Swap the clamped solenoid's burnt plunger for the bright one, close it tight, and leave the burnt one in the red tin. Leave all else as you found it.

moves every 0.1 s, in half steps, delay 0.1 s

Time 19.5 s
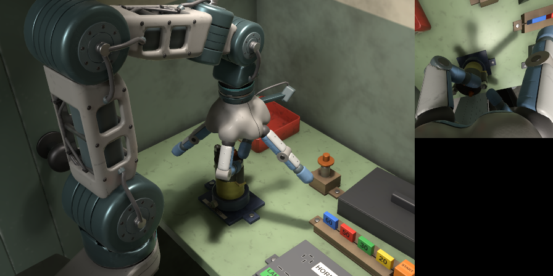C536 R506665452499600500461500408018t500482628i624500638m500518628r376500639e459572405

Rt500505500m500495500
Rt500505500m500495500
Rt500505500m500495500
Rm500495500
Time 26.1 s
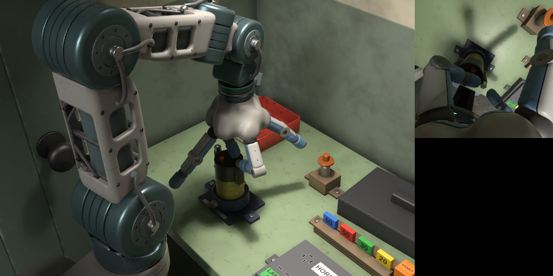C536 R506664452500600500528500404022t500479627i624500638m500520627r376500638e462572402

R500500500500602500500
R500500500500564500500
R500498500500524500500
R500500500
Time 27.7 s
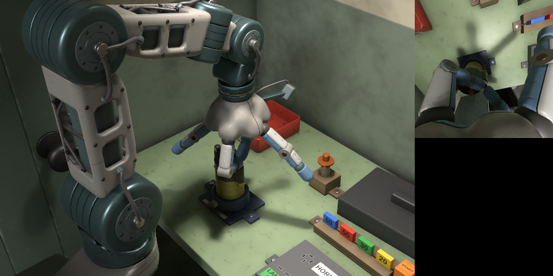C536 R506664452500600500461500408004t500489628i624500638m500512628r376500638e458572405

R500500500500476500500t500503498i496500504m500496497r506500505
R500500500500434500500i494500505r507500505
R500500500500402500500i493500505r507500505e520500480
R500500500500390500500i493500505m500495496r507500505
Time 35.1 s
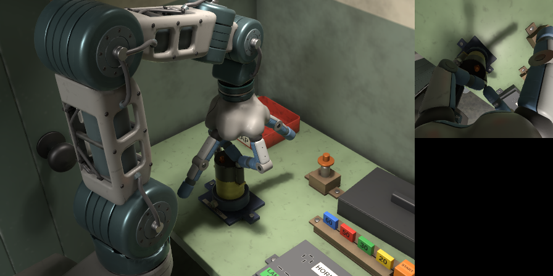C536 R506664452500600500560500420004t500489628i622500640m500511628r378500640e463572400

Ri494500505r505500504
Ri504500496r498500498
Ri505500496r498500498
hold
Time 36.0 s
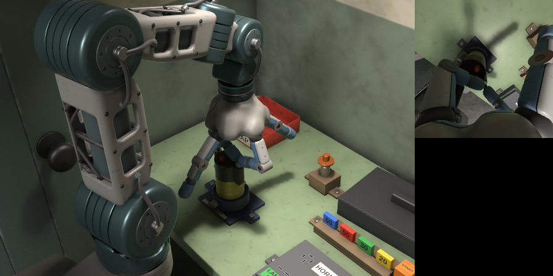C536 R506664452500600500560500420004t500489628i625500637m500511628r377500639e463572400

hold
hold
R500500500500458500500
R500500500500416500500
R500500500500396500500
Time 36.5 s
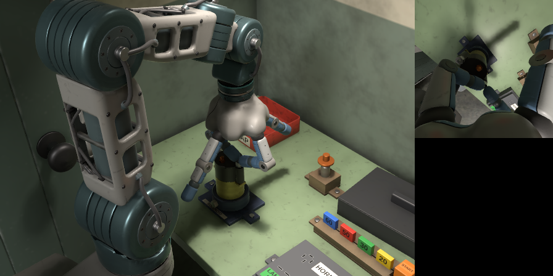C536 R506664452500600500575500433004t500489628i626500636m500511628r375500637e464572400

R501500498500396500500
R501500498500396500500
R501500498500396500500
R501500498500396500500e524502484
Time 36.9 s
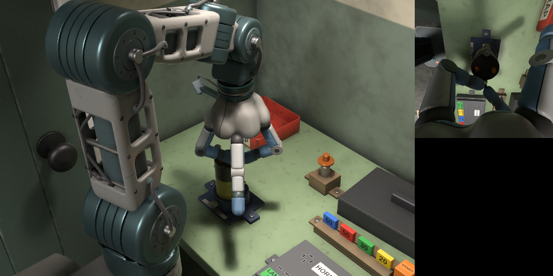C536 R506664452500600500600500503004t500489628i626500636m500511628r375500637e467572397

R501500498500396500500
R501500498500396500500
R500502500500396500500
R500502500499396502500
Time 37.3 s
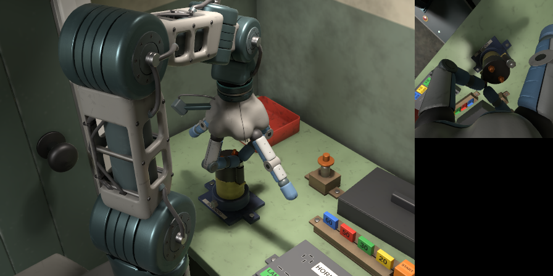C536 R506664452501600500570500571004t500489628i626500636m500511628r375500637e471572394

R500500500499396502500
R502500501500396500500
R503502500500396500500
R503502500500396500500
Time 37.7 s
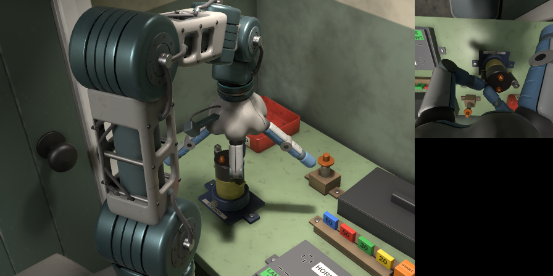C536 R506664452500600500501500600004t500489628i626500636m500511627r375500637e475572392

R502500501500396500500
R502500501500396500500
R502498501500396500500
R502498501500396500500
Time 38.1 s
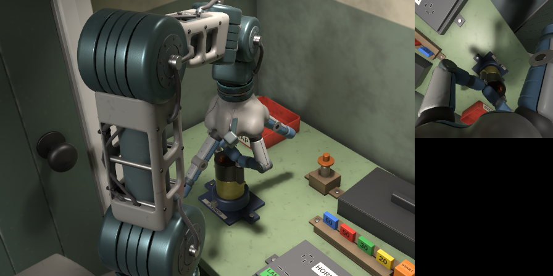C536 R506664452500600500432500573004t500489628i626500636m500512627r375500637e477572391

R500498500500396500500
R500496500500396500500
R500496500500402500500
R500498500500438500500
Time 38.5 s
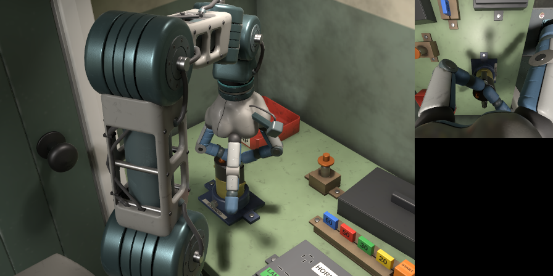C536 R506663452500600500400500507004t500489628i626500636m500512628r375500637e479573390

R500500500500476500500
hold
hold
hold
R500488500
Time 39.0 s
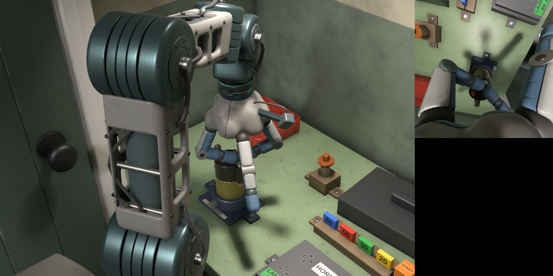C536 R506663452500600500401500487004t500489628i626500636m500512628r375500637e480573389

R500474500500502500500
R495456506500512500500
R491450516500524500500
R483466533500546500500
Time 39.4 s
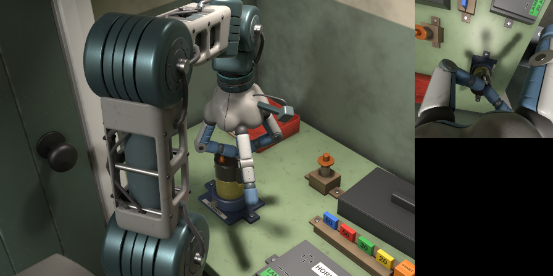C536 R506658452500600500400500491004t500489628i626500636m500512628r375500637e479572388

R474486546499568502500
R470498554499578502500
R470500554500580500500
R470500554500578500500
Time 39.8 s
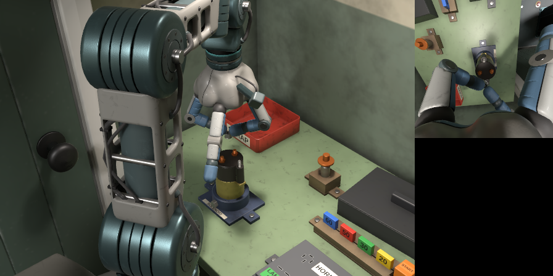C536 R501653461500600500406500534004t500489628i627500636m500512628r375500637e477573395

R470500554500578500500
R470502554500578500500
R470502554501580498500
R470502554501580498500
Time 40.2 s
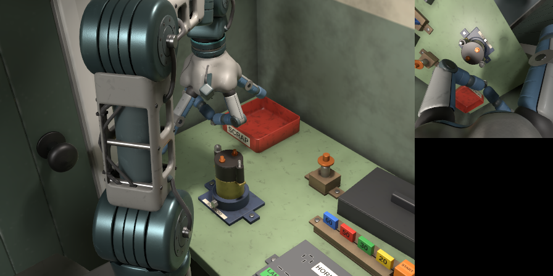C536 R495654472500600499439500579004t500489628i626500636m500512628r375500637e474573405

R470506554502578501500
R472522552502574501500
R474544546500568500500
R483568530500546500500
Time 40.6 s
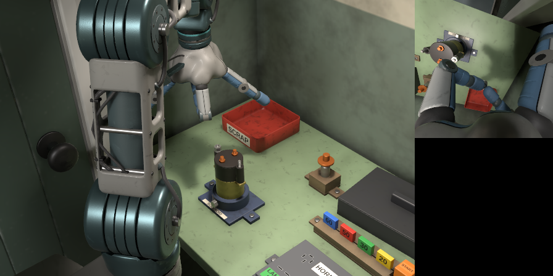C536 R488656483500600500492500600004t500489628i626500636m500512628r375500637e471575415

R492584512501522498500
R500590500
R500590500
R500586500502498501500
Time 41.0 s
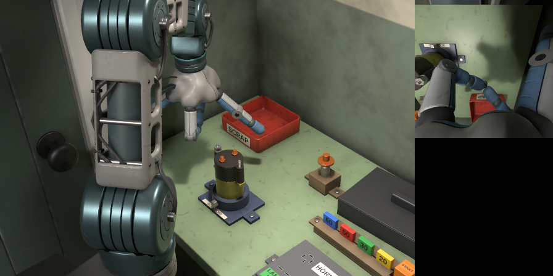C536 R486672487501600499514501599004t500489628i626500636m500512628r375500637e471577424

R501578498
R501560498
R500542500
R500526500
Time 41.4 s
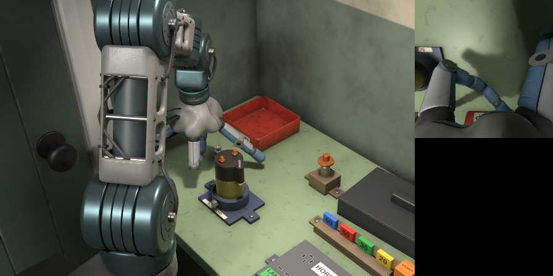C536 R486688487500600500513500599004t500489628i626500636m500512628r375500637e473581431

R501516498
R501508498
Ri502500498r498500498
hold
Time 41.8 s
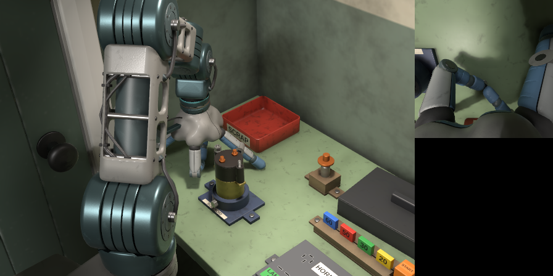C536 R486692487500600500513500599004t500489628i627500635m500512628r375500637e473582433

Rm500497498r498500498
Ri502500498r498500498
Rt500501499i501500499m500499499r499500499
Rt500500501i499500501m500500499r501500501
Rt500498500i499500501m500502500
Rt500495500m500505500
Rt500490500i499500501m500509500r501500501
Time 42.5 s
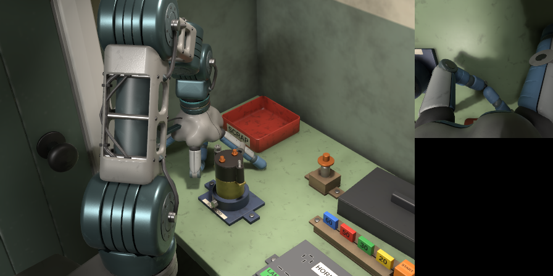C536 R486692487500600500513500599006t500488628i628500634m500513627r373500635e473582433

Rt500492500i498500502m500507500r502500502
Rt500496500i497500503r503500503
Ri497500503r504500504
R500492500i497500503r504500504
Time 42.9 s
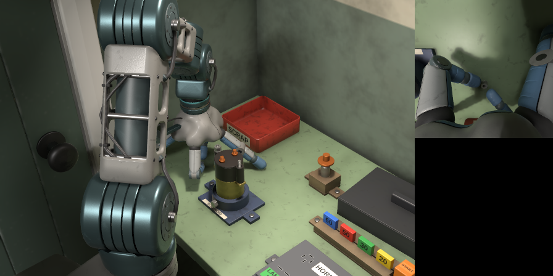C536 R486692487500600500513500599022t500479628i627500635m500520627r373500636e473582433

R500478500i496500504
R500456500
R500430500i499500501r501500500
R500410500r499500499
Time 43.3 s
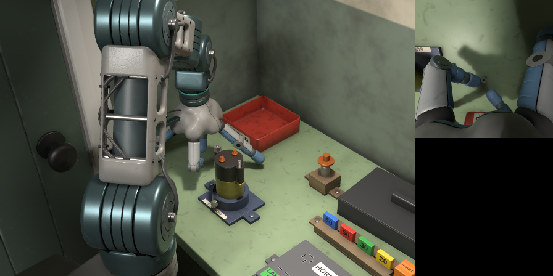C536 R486686487500600500513500599022t500480628i623500639m500520627r377500639e473580430

R500396500
R500392500500502500500
R500392497500506500500
R502408491497524500500
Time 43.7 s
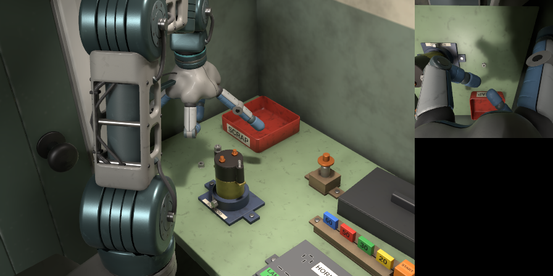C536 R486664487500600501514499599022t500480628i624500638m500520627r376500638e470576421

R507432485497548500500
R511458478499568502500
R512480473500578500500e499494476
R512494473500580500500
